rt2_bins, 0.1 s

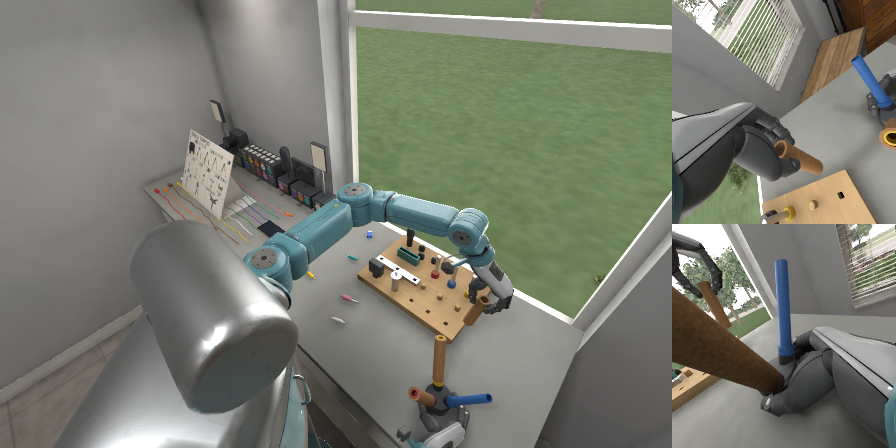R 458 156 17, -3 93 -37, 100 3 0, 60, tips 15 9 124, 24 85 126, 7 83 125. L 561 318 193, -9 10 -99, -87 47 13, 19, tips 15 -28 124, 24 -62 126, 6 -64 126. Base. Camera 286 -167 863, -11 75 -65, 99 9 -6

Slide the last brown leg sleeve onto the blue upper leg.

0 128 128 128 128 128 128 136 128 130 127 128 128 128 128 127 128 130 110 134 134 132 138 243 128 128 128 128 128 128 128 128 128 128 128 128
